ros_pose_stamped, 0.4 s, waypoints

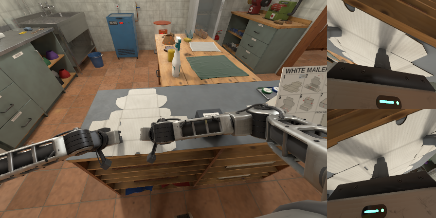R 423 -5 19, 51 22 -83, 4 96 28, 0. L 427 134 19, 48 -27 -83, 5 96 -28, 0. Base. Head -10 46. Camera 118 -15 504, 69 -12 -72, -17 -98 0
right_pose: {position: {x: 0.4232, y: -0.0054, z: 0.0186}, orientation: {x: 0.056, y: 0.956, z: 0.130, w: 0.257}}
right_gripper: {position: 0.0000}
left_pose: {position: {x: 0.4275, y: 0.1337, z: 0.0195}, orientation: {x: -0.010, y: 0.957, z: -0.146, w: 0.249}}
left_gripper: {position: 0.0000}
base: {forward: 0.0000, left: 0.0000, turn_left: 0.000}
head: {pan: -0.173, tilt: 0.802}

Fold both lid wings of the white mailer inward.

right_pose: {position: {x: 0.4045, y: 0.0046, z: 0.0107}, orientation: {x: 0.041, y: 0.961, z: 0.133, w: 0.241}}
right_gripper: {position: 0.0004}
left_pose: {position: {x: 0.4055, y: 0.1440, z: 0.0099}, orientation: {x: -0.024, y: 0.961, z: -0.140, w: 0.239}}
left_gripper: {position: 0.0003}
base: {forward: -0.0002, left: 0.0001, turn_left: 0.000}
